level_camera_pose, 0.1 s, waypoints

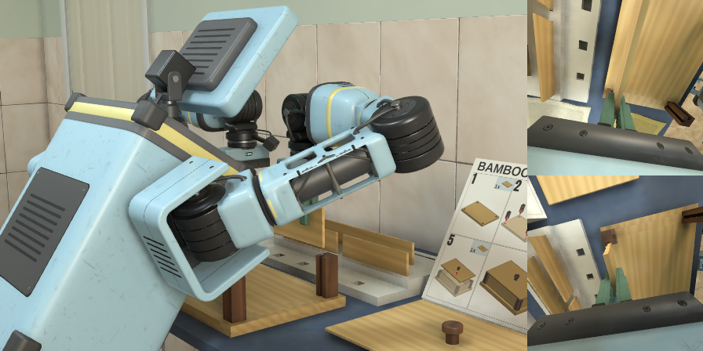R 79 339 1469, 1 100 -1, -82 0 -58, 6. L -49 340 1649, 1 100 -1, -82 0 -58, 6. Base. Camera 503, 0 17 99, 100 2 0
R520585617501600499418500442006 L488585662501600499418500442006 B500500500

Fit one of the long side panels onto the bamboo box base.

R520587617500600499418500442000 L488588662500600499418500442000
